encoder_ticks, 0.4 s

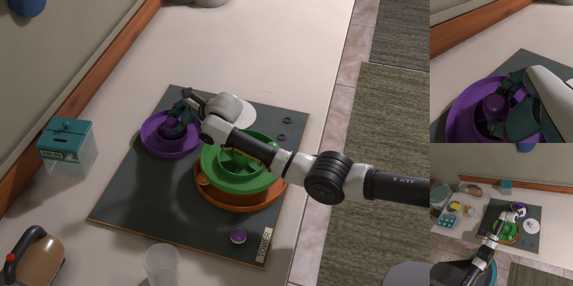R joints 66 9 36 -12 -48 75, 792 -374 53, 58 28 -77, 44 -90 0, 36, tips 15 21 124, 24 72 125, 6 72 124, -10 40 63, -21 39 57. Torso joints 312. Base. Camera 307 547 1035, 25 -65 -72, -93 -36 0
2800,2156,2452,1909,1498,2903,36,15,21,124,24,72,125,6,72,124,-10,40,63,-21,39,57,312,0,0,2048

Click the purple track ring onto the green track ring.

2796,2157,2615,1924,1339,2876,21,20,63,107,21,49,118,5,52,117,-10,40,58,-21,39,53,312,0,0,2048
